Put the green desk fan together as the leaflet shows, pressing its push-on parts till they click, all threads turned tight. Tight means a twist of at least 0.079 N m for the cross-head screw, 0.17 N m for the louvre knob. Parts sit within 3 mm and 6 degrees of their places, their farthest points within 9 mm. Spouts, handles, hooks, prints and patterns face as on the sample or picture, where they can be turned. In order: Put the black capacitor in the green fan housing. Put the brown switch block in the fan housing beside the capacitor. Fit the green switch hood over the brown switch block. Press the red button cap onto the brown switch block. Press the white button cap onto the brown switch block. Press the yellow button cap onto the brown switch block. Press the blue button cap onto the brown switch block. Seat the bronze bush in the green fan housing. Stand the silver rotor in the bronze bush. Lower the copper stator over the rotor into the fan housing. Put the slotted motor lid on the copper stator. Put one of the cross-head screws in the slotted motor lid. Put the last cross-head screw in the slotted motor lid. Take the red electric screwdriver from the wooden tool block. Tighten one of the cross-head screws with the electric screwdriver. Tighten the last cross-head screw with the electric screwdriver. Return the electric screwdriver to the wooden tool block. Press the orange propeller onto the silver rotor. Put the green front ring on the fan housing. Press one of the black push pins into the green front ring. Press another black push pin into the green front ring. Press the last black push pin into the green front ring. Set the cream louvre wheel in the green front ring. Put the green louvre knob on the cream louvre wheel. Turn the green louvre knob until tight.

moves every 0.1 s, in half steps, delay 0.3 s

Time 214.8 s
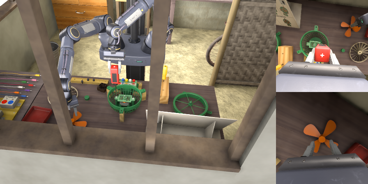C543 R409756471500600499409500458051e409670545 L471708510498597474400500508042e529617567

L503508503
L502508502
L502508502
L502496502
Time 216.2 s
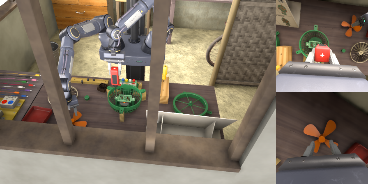C543 R409756471500600499409500458051e409670545 L471711510498597474400500508042e528617566

L502512502
hold
hold
L504512501
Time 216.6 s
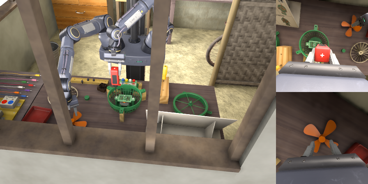C543 R409756471500600499409500458051e409670545 L471711510498597474400500508042e528617566

hold
L504514501
hold
hold
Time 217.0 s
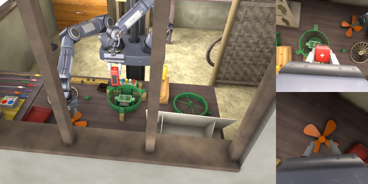C543 R409756471500600499409500458051e409671545 L471711510498597474400500508042e528618566

hold
L503514503
hold
hold
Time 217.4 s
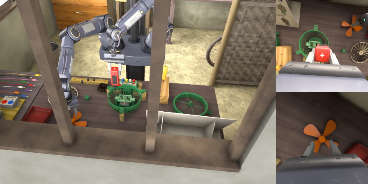C543 R409756471500600499409500458051e409671545 L471711510498597474400500508042e528618566

L504514501
hold
hold
hold
